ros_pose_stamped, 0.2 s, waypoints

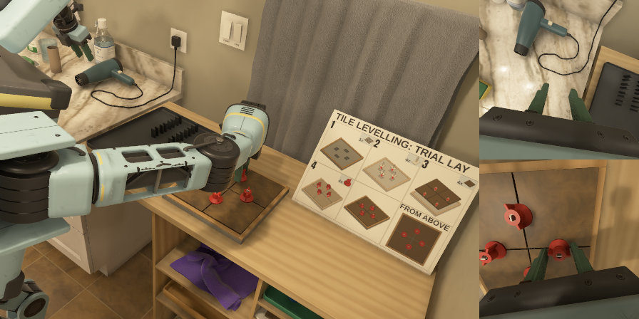R 648 -218 47, 0 0 -100, 95 32 0, 44. L 539 446 217, 41 11 -90, 26 -97 0, 40. Base. Camera -92 -742 752, 66 48 -59, 66 -74 13
right_pose: {position: {x: 0.6485, y: -0.2177, z: 0.0472}, orientation: {x: -0.585, y: -0.811, z: 0.000, w: 0.003}}
right_gripper: {position: 0.0444}
left_pose: {position: {x: 0.5395, y: 0.4459, z: 0.2171}, orientation: {x: -0.967, y: -0.127, z: -0.217, w: 0.029}}
left_gripper: {position: 0.0397}
base: {forward: 0.0000, left: 0.0000, turn_left: 0.000}

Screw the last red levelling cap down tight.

right_pose: {position: {x: 0.6492, y: -0.2183, z: 0.0472}, orientation: {x: -0.363, y: -0.932, z: 0.000, w: 0.003}}
